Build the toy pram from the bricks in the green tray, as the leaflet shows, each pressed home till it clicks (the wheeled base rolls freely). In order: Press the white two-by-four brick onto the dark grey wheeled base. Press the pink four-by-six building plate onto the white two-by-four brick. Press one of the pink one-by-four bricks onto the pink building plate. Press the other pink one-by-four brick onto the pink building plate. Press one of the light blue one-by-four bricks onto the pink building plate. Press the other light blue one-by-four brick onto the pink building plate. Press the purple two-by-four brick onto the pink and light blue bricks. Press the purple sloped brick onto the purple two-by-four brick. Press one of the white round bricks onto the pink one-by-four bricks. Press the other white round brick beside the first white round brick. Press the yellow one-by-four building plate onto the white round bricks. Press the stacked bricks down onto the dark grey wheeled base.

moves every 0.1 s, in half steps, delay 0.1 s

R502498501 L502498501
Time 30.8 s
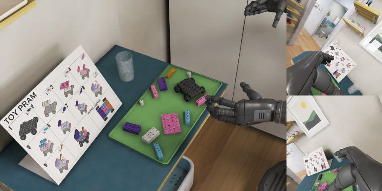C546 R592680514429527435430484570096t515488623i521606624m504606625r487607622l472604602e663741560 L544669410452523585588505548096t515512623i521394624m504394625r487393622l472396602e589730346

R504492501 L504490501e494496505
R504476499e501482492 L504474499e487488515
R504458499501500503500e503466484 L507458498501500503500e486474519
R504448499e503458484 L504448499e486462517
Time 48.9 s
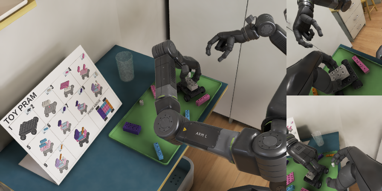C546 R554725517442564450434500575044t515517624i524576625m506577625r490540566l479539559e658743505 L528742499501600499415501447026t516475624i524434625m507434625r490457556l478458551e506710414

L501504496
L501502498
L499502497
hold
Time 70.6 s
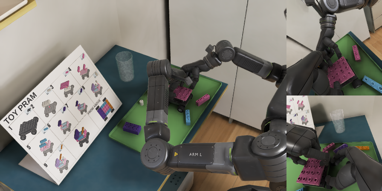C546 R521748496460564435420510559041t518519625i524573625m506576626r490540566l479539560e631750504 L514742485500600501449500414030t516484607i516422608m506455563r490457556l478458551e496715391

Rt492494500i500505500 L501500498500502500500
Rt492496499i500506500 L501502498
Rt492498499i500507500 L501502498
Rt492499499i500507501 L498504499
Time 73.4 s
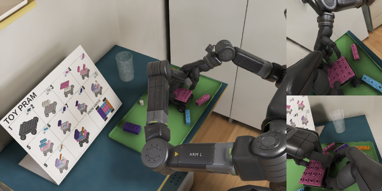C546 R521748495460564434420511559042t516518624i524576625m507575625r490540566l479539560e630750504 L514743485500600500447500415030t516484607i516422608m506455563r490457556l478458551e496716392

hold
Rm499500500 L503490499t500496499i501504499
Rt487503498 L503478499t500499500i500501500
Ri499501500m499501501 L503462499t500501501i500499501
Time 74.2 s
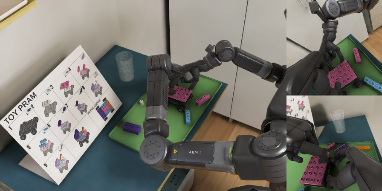C546 R521748495459564435420510559039t516522624i523576625m506575625r490540566l479539560e630750504 L515736484500600500447500415035t516487612i515418613m506456565r490458558l478459552e495713393

Rt486496499 Lt499502502m500500506r500501505
Rt486495499 Lm500501505r500501505l500500502
Rt486495499i501500500 Lr500500502l500500502
Rt486495499 L502500501r500500502
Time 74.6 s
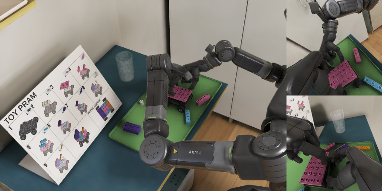C546 R521748495459564435420510560041t516520624i523576625m507576625r490540566l479539560e630750504 L515736484500600500447500415042t515492618i515414619m506456573r490460564l479460557e495713393

Rm500501500 Ll500500502
Rt488499499
Rt489502499
Rt489505499
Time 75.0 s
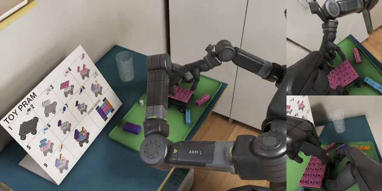C546 R521748495460564434420511559050t514511624i524576625m507577625r490540566l479539560e630750504 L515736485500600500447500415042t515492618i515414619m506457574r490460566l478461559e496713393

Rt490508499
Rt490509499
Rt491511499 Lt500502501i500498501m500500503
Rt491511498 Lt502507504i503492505m499498519
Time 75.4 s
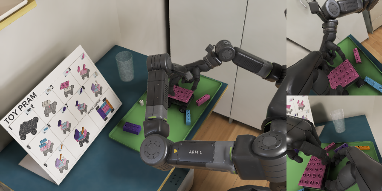C546 R521748495460564434420511559051t514511625i524576625m507577625r490540566l479539560e630750504 L515736485500600500447500415042t515492618i515414619m506457574r490460566l478461559e496713393

Rt491511498 Lt501513506i505487506m498478541
Rt491509498 Lt499516504i507485504m499453546
Lt498512501i506492501m501441530
Lt500507499i504495499m502464510
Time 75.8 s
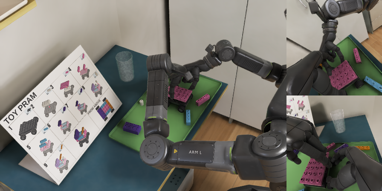C546 R521748495460564434420511559040t516522624i524576625m507577625r490540566l479539560e630750504 L515736485500600500447500415072t516505624i520399625m504438615r490460566l478461559e496713393

Rt489499499 Lt500503499m501479500
Rt489496500m500499500
Rt489494500
Rt494499501i500497500m500497500 L500498500498498499500t500493502i500507502m500503500
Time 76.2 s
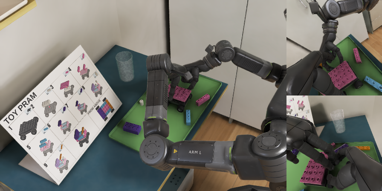C546 R521748495460564435420510559037t516525623i524576625m507577625r490540566l479539560e630750504 L515736485500600500447500415096t515512623i524395624m506396626r490460566l478461559e495713393

Rt497501501i500491500m500493500 L498496499495486494500t500487502i500513502m500510500
Rt498502501i500489500m500489500 L498492499493472489500t500484501i500515501m500512500e494494494
Rt498502500i499495500m500495500 L497492497492464487500t500488500i500511500m500512500
Rt496501500i499497500m500495500 L495492494492464485500t500491499i500509499m500512500
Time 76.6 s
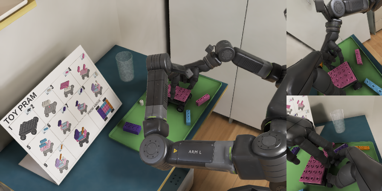C546 R521748496460564435420510559026t519528624i524569626m507570625r490540566l479539560e630750504 L515736485504600497456499410080t515500625i524407626m506403625r490460566l478461559e495712393

Rt497509497i499494498m499495498r500500498l500500499 L496492492495466484500t500489500i500510500m500512500
Rt498519493i499488496m499490496r500500497l501500497 L497492491495466484500t500493500i500511500m500512500
Rt499521492i499487496m499489495r500500497 L495492490495464484500t500495500i500505500m500505500
R503496499t499511496i499494498m500494498r500500497l501501497 L493492489495464484500t500497500i500504500m500505500
